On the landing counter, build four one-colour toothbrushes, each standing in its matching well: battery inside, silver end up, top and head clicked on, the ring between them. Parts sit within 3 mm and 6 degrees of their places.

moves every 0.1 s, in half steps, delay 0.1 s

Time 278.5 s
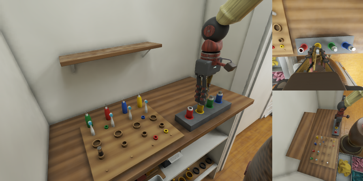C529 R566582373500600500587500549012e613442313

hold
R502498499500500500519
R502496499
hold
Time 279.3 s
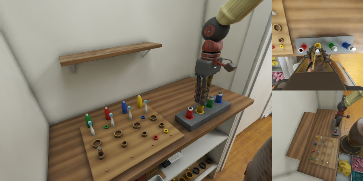C529 R566582373500600500587500549031e613442313

hold
hold
R502474499
R499452498
R491438495
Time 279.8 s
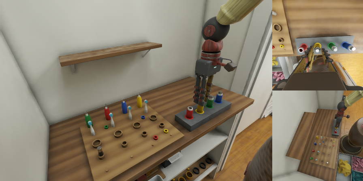C529 R566580373500600500587500549031e615441310

R482442491
R469448486
R457458481
R445470474
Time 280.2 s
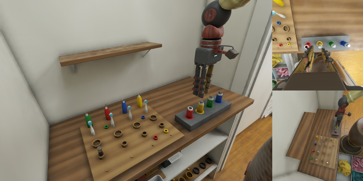C529 R561569371500600501587500549031e617439306

R438480468
R427492465
R416500461
R407510456
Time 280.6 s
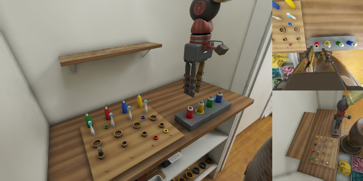C529 R544566363501600501587499549031e611439308

R402514454
R398518452
R398518452
R400516451
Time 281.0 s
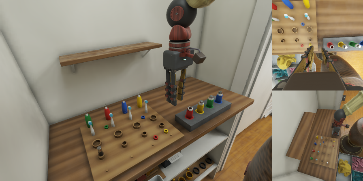C529 R526569355501600500587499549031e599442311

R401516453
R399516454
R399518454
R398518452
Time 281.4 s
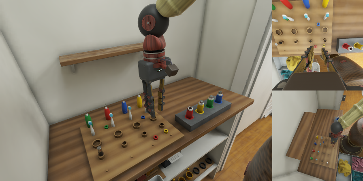C529 R503573344501600500587499549031e584447312

R398518452
R398516452
R399516454
R399516454
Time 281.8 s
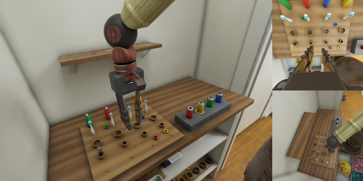C529 R484577335501600500587499549031e569455310

R402518454
R414518460
R430520467
R455520480
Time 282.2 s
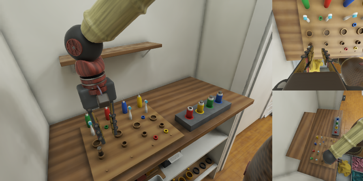C529 R464582326501600500587499549031e555464308

R477520489
R495514498
hold
hold
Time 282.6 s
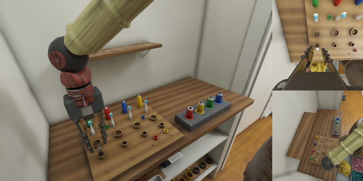C529 R460585325500600500587500549031e552467308

hold
hold
R504508498
R504520498
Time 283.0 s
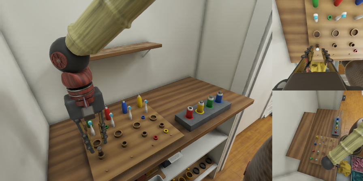C529 R460586324500600500587500549031e552467308

R504526498
R503520501
R503510501
R504500500
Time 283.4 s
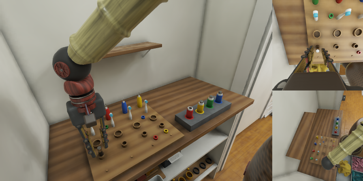C529 R460591325500600500587500549031e551469309

hold
R504494498500500500469
hold
R503498501
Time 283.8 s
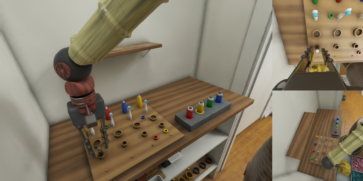C529 R460591324500600500587500549030e551469308

hold
hold
hold
hold
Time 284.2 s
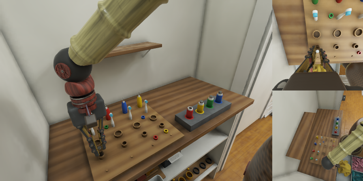C529 R460591325500600500587500549013e551469309

hold
hold
hold
hold
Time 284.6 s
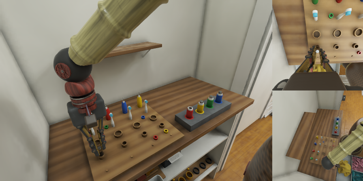C529 R460591325500600500587500549012e551469309

hold
R502476499
R507458501
R527448509
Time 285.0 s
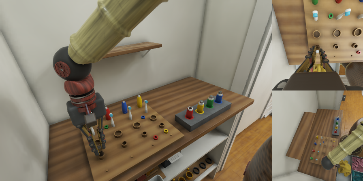C529 R460587325500600500587500549011e552467308

R553460521
R579468535
R600472545
R611476548
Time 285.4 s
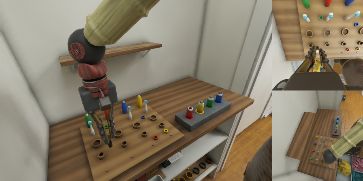C529 R474581331499600500587501549011e564458310

R611476548
R610478546
R608476547
R609476549
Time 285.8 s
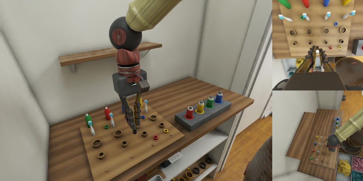C529 R496577340499600500587501549011e580450311

R611476548
R611476548
R611476548
R611476548
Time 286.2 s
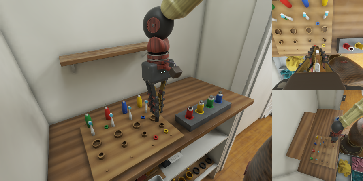C529 R521572351499600499587501549011e596444311

R609478549
R609478549
R605478546
R594482541
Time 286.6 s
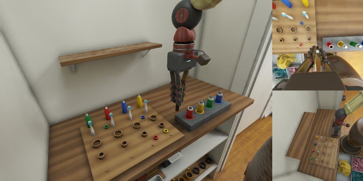C529 R539569360499600499587501549011e609440308

R577490534
R549504523
R527514514
R512512505
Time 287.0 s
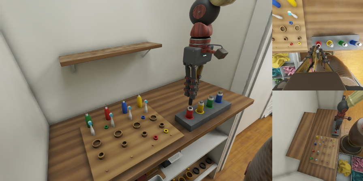C529 R550569365500600500587500549011e613440307

hold
hold
hold
hold
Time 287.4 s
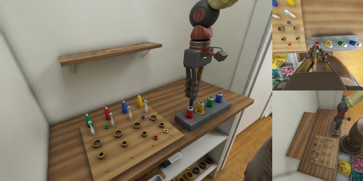C529 R551570365500600500587500549011e613440307

R503502501
R501508502
R500520500
R502528499
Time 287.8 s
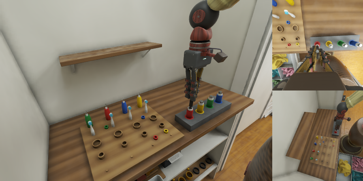C529 R550572365500600500587500549011e612440309

R504534498
R504534498
R502534499
R503532501
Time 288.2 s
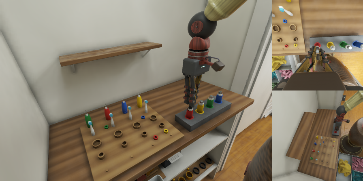C529 R550580365500600500587500549011e609442312

R504520500
hold
hold
hold
